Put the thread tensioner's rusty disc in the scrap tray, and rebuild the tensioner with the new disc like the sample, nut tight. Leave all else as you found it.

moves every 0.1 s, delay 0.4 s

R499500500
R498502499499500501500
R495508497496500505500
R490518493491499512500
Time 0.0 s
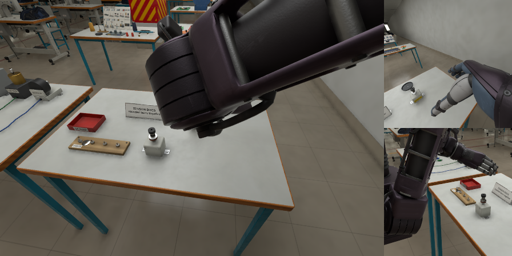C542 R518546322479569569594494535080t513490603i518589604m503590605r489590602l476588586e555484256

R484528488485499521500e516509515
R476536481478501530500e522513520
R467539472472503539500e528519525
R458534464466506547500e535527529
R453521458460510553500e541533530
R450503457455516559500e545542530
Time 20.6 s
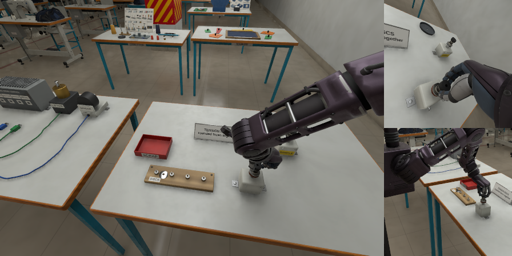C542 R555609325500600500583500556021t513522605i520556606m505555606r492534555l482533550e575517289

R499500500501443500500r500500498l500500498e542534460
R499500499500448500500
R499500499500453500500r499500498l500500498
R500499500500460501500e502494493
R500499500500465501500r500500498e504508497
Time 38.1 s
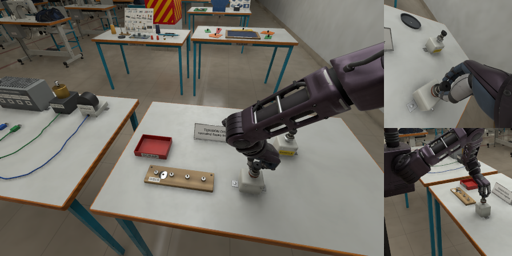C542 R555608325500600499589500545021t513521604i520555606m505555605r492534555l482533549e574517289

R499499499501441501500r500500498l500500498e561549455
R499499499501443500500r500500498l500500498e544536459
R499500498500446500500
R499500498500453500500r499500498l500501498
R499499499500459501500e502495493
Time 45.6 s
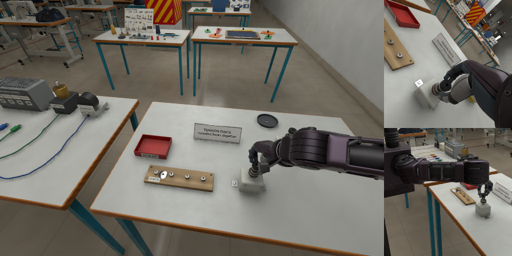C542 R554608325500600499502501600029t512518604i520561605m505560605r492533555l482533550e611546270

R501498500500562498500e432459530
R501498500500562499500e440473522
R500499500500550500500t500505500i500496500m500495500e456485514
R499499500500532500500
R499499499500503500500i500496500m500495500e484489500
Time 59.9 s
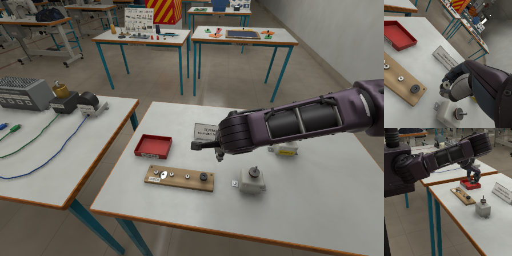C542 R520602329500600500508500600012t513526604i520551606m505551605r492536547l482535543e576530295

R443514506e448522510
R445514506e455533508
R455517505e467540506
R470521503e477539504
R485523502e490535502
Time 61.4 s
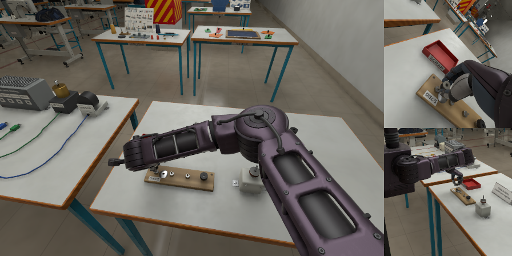C542 R475622335500600500508500600012t513526604i520551606m505551605r492536547l482535543e538557305

hold
Re500504500
R500501499
R500504500e501510500
R500506499e500511500
R499505499e501510499
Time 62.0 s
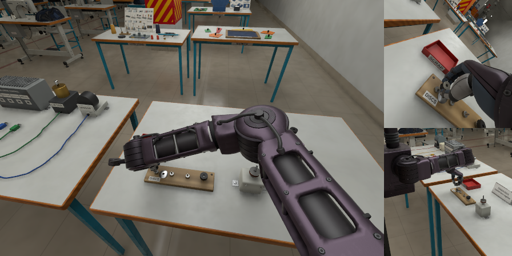C542 R475622335500600500508500600012t512526604i520551605m506551606r492536547l482535543e538557305

R499504499
R499505499
R500506499
R500505500
R500505500
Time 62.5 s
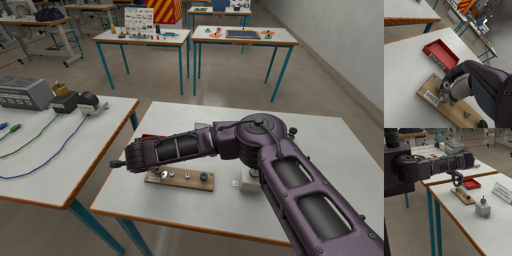C542 R475626335500600500508500600012t512526604i520551605m506551606r492536547l482535543e538563305

R500504499t502509498m499496498e500507500
R500503499
R500501499
hold
hold
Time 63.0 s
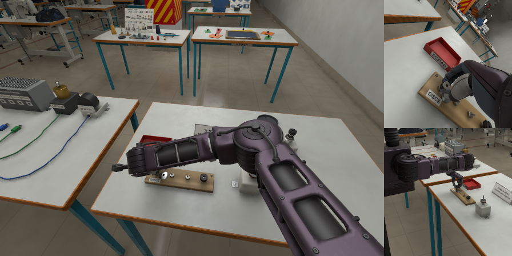C542 R475629335500600500508500600012t512526604i520551605m506551606r492536547l482535543e538565305

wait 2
Rt500506499i499497499m500498499
Rt500501500i500499500m500499500
Rt500499500i500502500m500502500
Rt500497500i500504500m500504500
Rt500494500i500507500m500508500r500500501l500500501
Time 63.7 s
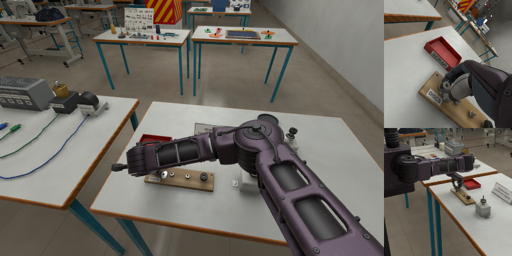C542 R475628335500600500508500600012t513526605i520551605m505551605r492536547l482535543e539565305

Rt500494500i500507500
Rt500497500i500504500r500498505l500499504
Rr500499504l500499503
Rr500499502
Rr500500502l500500501
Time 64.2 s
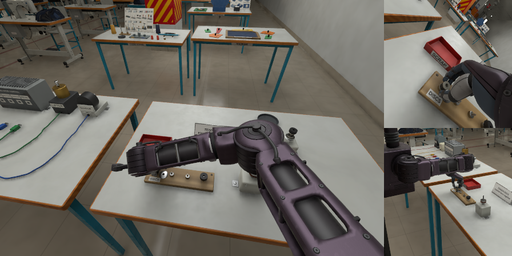C542 R475628335500600500508500600022t513521605i520556605m505556605r492536548l482535544e538565305

R500496499l500500501
R500485499e501486501
R500474499r500500503l501499503e499475502
R500468499e501469502
R505469498t500494500i500507500m500507500l501500501
R517471498l500500501e518469500
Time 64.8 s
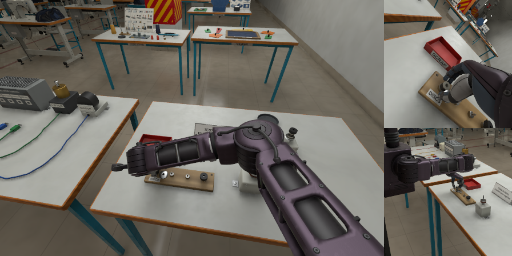C542 R475627335500600500508500600027t513519605i520559605m505559605r492534553l481534547e539563305

R530477495i500505500e526467499
R543481494e534458495
R551485493e538453490
R555488492e542460486
R555487492e545470484
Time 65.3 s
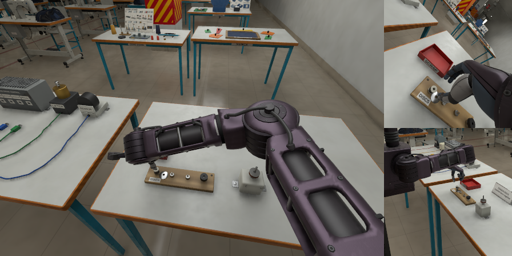C542 R479613334500600500508500600037t513515605i520565605m505565605r492534556l482533550e545548305

R554487492e548478482
R553487493e549484479
R553487493e550489475
R553487492e551493471
R554488492e551495467
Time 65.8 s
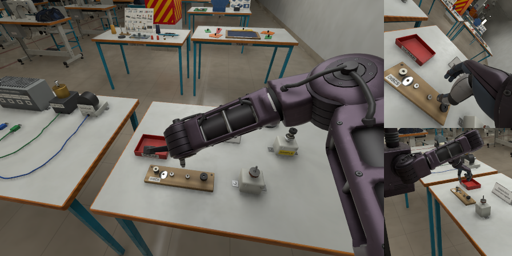C542 R505606331499600500508500600039t513513605i520565605m505566605r492534556l482533550e567530299

R553491492e547499465
R554495493e547507462
R551499493e547518461
R542506494e539527468
R530512495e528529477
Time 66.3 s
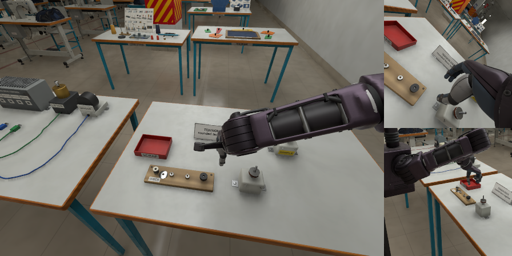C542 R533600328499600500508500600039t513513605i520565605m505566605r492534556l482533550e592527284

R515518498
R504522499
R499525500
R499525500
R499522500
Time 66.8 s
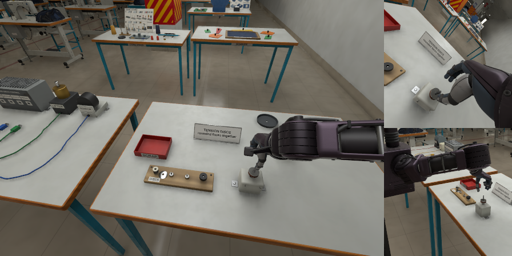C542 R554602325499600500508500600039t513513605i520565605m505566605r492534556l482533550e609538270

R499517499
R499509499
hold
hold
Rt500507500i500495500m500495500
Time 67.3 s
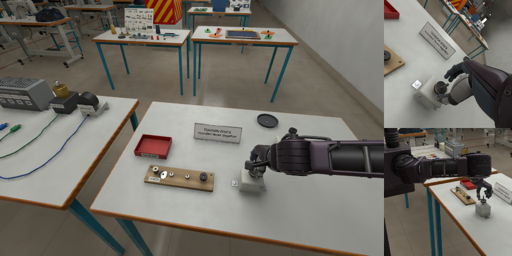C542 R555613325500600500508500600039t513513605i520565605m505566605r492534556l482533550e609544272

hold
Rt500507500i500495500m500495500
Rt500506500i500494500m500495500
Rt500501500i500499500m500495500
Rm500495500
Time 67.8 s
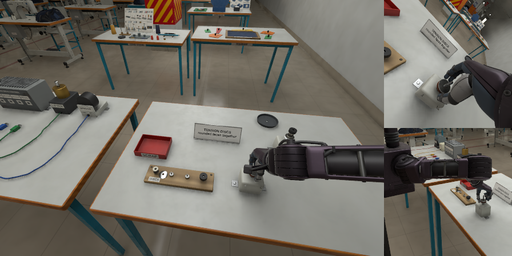C542 R555615325500600500508500600034t513516605i520563606m505564605r492534556l482533550e609545273

Rt500506498i499497499m500499499r500500499l500500499
Rt501509498i499496499m500499499r500500497l501500498
Rt500508498
Rt501506499l501500498
Rr500500498
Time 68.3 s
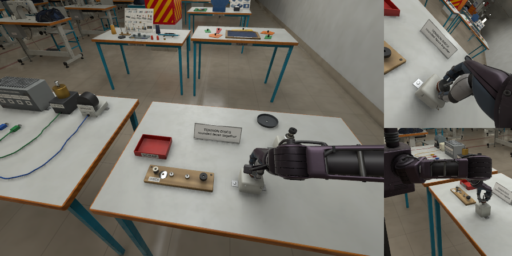C542 R555615325500600500508500600027t513519605i520560606m505558606r492534556l482533550e609545273

Rl500500498
hold
hold
hold
hold
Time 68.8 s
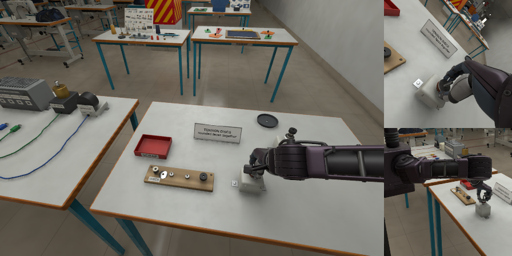C542 R555615325500600500508500600026t513520605i520560605m505559605r492534552l483533547e609545273

R498500500t500506499m500497499r500501499l500501499
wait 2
R499488499
R499477499
R498471499t501507498
R498472499r500500499
R496471500i500496499
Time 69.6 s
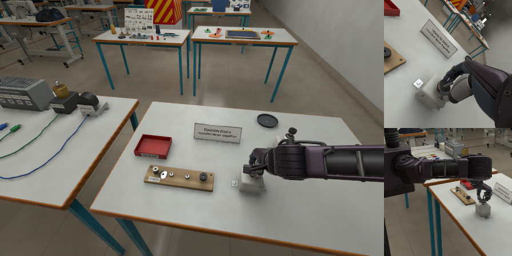C542 R554615325500600500508500600026t512520605i520560605m505559605r492535551l482534546e609545273

R492474501
R477482502
R462491504
R451501506e464490538
R447508506e458492540
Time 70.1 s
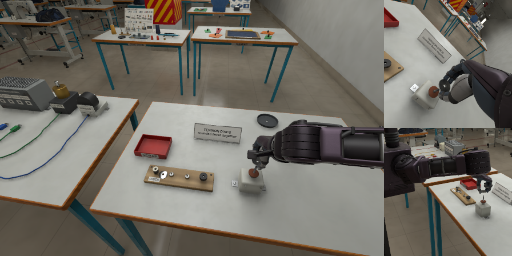C542 R553600325500600500508500600026t512520604i520560605m505559605r492535550l482534545e609538270

R447515505e450491539
R448520505e449498536
R449524504e445502533
R450525504e445505528
R453525504e449510523
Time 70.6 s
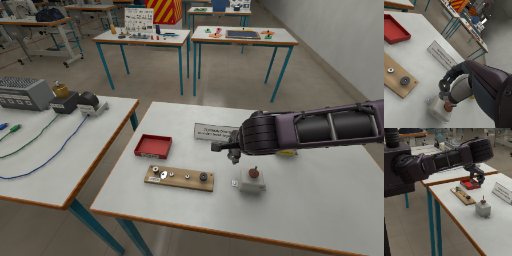C542 R531601328500600500508500600026t512520604i520560605m505559605r492535550l482534545e590533288

R458525504e456516518
R471524502e470520513
R482523501
R492522500
R497521499
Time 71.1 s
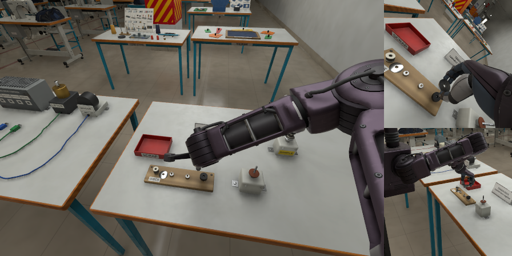C542 R507614330500600500508500600026t512520604i520560605m505559605r492535550l482534545e565536301

R499513499
hold
hold
hold
hold
